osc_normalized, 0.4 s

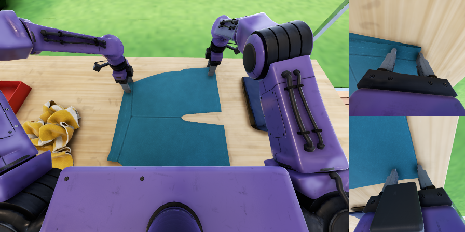R 646 -195 21, 0 0 -100, 100 -6 0, 54. L 537 229 21, 0 0 -100, 100 0 0, 54. Base. Head 0 64. Camera 112 0 544, 44 0 -90, 0 -100 0

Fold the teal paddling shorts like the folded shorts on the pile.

[-0.004, 0.000, -0.040, 0.000, 0.000, 0.000, -0.15, 0.002, 0.000, -0.031, 0.000, 0.000, 0.000, -0.15, 0.000, 0.000, 0.000, 0.000, 0.000]
